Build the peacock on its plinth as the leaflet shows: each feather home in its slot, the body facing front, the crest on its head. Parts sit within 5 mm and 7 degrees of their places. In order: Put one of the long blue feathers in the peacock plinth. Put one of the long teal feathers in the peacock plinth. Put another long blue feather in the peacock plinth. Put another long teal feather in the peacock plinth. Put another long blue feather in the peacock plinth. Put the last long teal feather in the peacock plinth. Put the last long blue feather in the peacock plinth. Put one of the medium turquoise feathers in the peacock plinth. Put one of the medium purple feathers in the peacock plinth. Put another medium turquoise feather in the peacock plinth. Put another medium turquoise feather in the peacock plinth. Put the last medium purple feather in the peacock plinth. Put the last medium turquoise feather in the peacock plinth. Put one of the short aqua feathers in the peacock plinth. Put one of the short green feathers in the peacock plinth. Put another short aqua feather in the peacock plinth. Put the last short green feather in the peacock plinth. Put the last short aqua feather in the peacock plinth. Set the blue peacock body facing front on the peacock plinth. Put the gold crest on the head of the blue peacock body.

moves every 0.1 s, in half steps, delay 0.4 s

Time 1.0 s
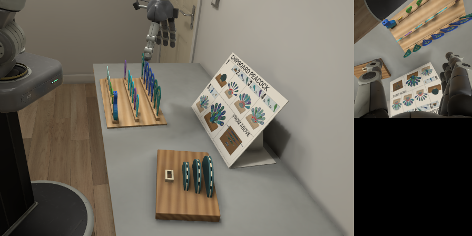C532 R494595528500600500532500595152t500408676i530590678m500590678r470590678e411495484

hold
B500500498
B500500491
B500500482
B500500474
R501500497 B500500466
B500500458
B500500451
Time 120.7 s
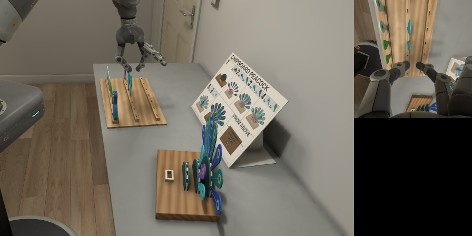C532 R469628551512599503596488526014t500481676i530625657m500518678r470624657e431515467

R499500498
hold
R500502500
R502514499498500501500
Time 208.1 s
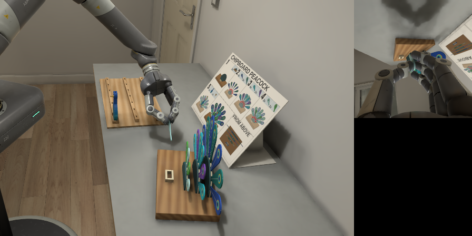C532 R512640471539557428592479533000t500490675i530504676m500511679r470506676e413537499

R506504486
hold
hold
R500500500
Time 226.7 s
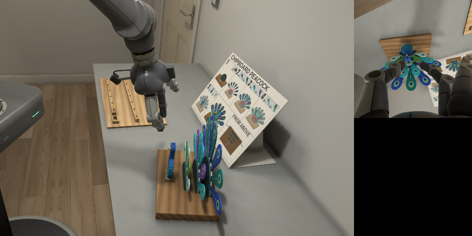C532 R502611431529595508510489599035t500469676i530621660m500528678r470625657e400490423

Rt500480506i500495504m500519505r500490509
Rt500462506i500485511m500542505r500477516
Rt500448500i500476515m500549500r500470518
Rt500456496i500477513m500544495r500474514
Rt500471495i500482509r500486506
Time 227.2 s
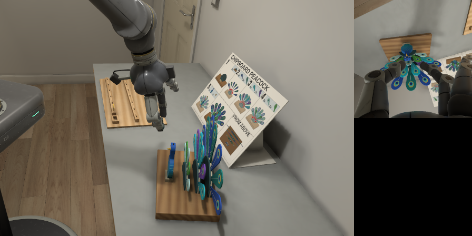C532 R502611431529595508510489599039t500468677i530622659m500530679r470624657e400490423

Rt500484495r500495501
Rt500491496i500495502r500499500
Rt500497498i500497501m500500499r500498500
R496504509500502500500t500507499i500490500m500491500r500491500
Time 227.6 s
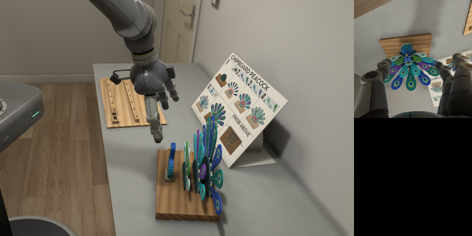C532 R502611431529595508510489599141t500419680i530598675m500583680r470593677e400490423

R487508523t500511500i500488500m500488500r500488500
R476516544503508501500t500511500i500489500m500488500r500489500
R466522565504514503500t500509500i500489500m500489500r500489500
R460528578505522504500t500507500i500489500m500489500r500489500
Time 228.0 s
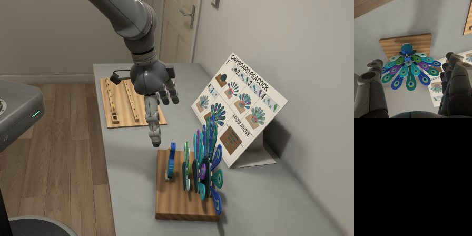C532 R502611431529595508510489599152t500409676i530590678m500589678r470589678e400490423

R456530584505526504500t500506500i500489500m500488500r500489500
R454532585507528505500t500506499i500489500m500489500r500489500
R456530584509532504500t500507499i500489500m500488500r500489500
R455530582507534505500t500508499i500489500m500488500r500489500
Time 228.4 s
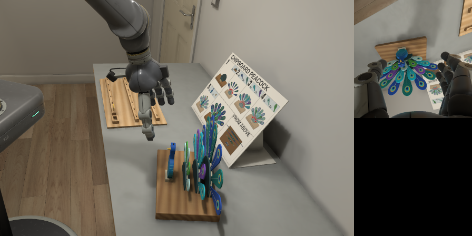C532 R496615442528596507519487597128t500422677i530575678m500573678r470574678e398490425

R458528579507534505500t500509500i500489500m500488500r500489500
R459528576510534506500t500509500i500489500m500488500r500488500
R459528573510534506500t500510500i500489500m500488500r500488500
R459528573507534505500t500510500i500488500m500488500r500488500
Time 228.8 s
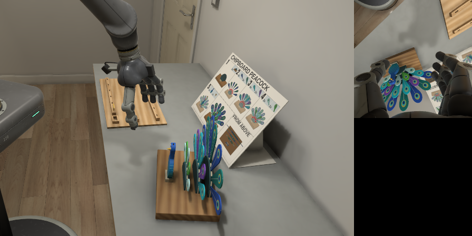C532 R488621459527596506538484591110t500428676i530563678m500561678r470563678e399490428

R460528575507534505500t500511500i500488500m500488500r500488500
R461528577510534506500t500511500i500488500m500488500r500488500
R459530576510534506500t500511500i500488500m500488500r500488500e506514551
R458532579507532505500t500511500i500487500m500488500r500487500
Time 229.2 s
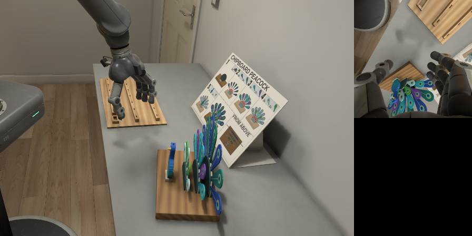C532 R477628478524597504564481574083t500439676i530548678m500545678r470547678e403492437

R455532582507532505500t500512500i500487500m500488500r500487500
R457536581509530504500t500512500i500487500m500488500r500487500
R458538579509528504500t500512500i500493500m500494500r500494500
R461536572506522503500t500513500i500494500m500495500r500494500
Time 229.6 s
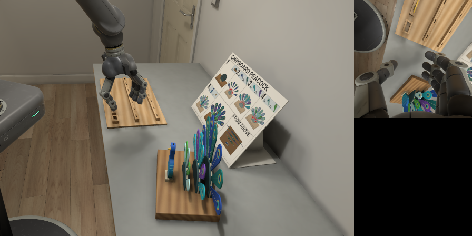C532 R468635495521598504582481554057t500451676i530534678m500531678r470533678e405496449

R468534560504516503500t500513500i500496500
R478530539504510503500t500513500
R488526520t500502499i500497499m500498499r500498499
R496516509t500504498i500496499m500497499r500497499
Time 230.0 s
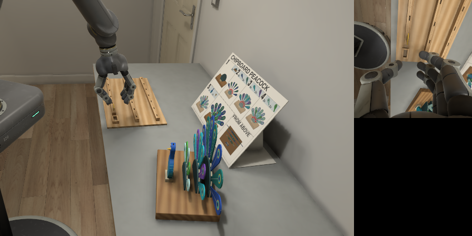C532 R459643513518598504593482532033t500464676i530522679m500520678r470521678e405501462

R499506503502500499500t500502500i500499500m500499500r500499500
Rt500506499i500498500m500499500r500498500
Rt500509498i500497499m500498499r500497499
Rt500503500i500501500m500501500r500501500
